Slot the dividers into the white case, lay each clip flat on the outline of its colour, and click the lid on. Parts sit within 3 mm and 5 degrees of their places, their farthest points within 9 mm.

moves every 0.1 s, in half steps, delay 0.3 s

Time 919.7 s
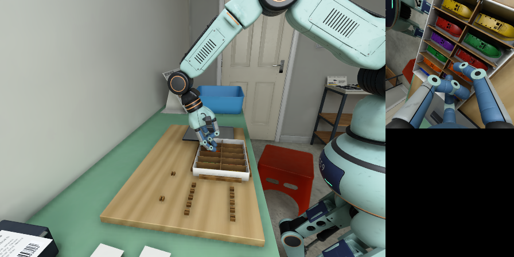C523 R518573398547588492414548520027t500527606i516507650m483509650e553461389

Ri504503499m498502499
Ri502502499m500501499
Ri500501499m501500499
Rm501500499
hold
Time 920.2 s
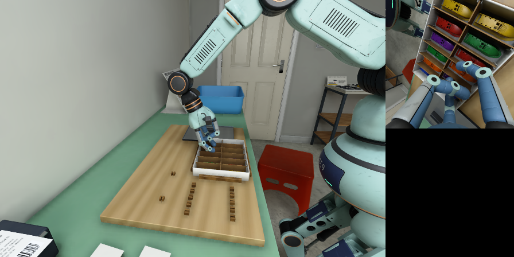C523 R518573398547588492414548520036t500527606i521511648m478512648e553461389

R500496500t500487519i497498499m503498499
R501480503502500501500t500452539i502502499m497501499
R501462509504504501500
R501460534513522506500t500463521
R502470562522542510500t500482506i502501500
R502482575527554514500t500491502
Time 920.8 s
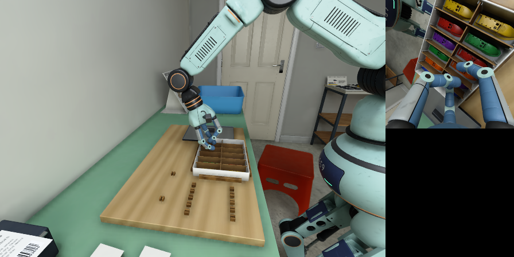C523 R518568398546588492414547522023t500492640i521513646m478512646e555458389

R501490578528562516500
R502496575526564517500t500497501
R501498577523564519500
R501500577521564518500
R501500577519566517500
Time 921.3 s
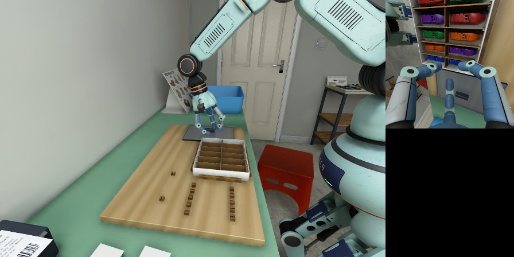C523 R518564417531595494434526570038t500474646i523514646m476513646e562451397

R502506575517566518500
R502512575514566520500
R503522573512564521500
R503530566508558520500
R501536551506540513500
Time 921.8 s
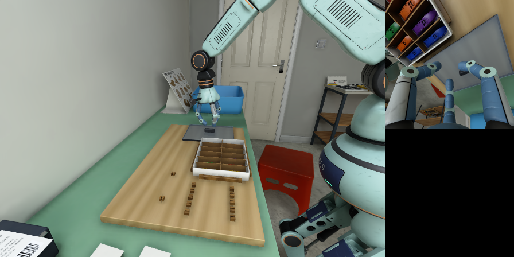C523 R518565438511599498487504599039t500473647i523514646m476513646e568449405

R500534532502518505500
R499520515501506503500
hold
hold
hold
